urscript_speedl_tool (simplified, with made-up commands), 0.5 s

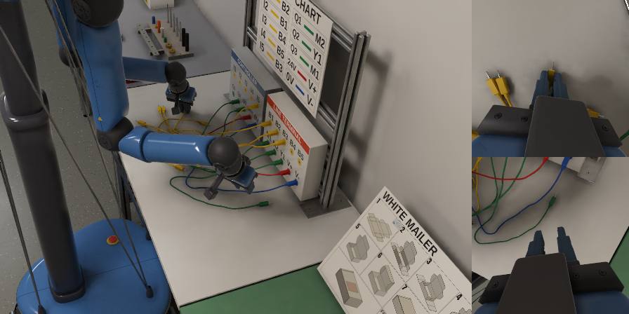R 75 1024 1090, 28 86 42, 84 0 -55, 26. L -126 1164 1636, 12 91 40, 96 0 -28, 11. Base. Camera 1182, 3 65 76, 100 -5 0

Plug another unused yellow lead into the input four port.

right: speedl(in_tool([0.000, 0.000, 0.000, 0.00, 0.00, 0.00]), a=5)
right: rq_move(185)
left: speedl(in_tool([0.020, 0.063, -0.120, -0.15, 0.00, 0.32]), a=5)
left: rq_move(255)
set_base([0.000, 0.000, 0.000])
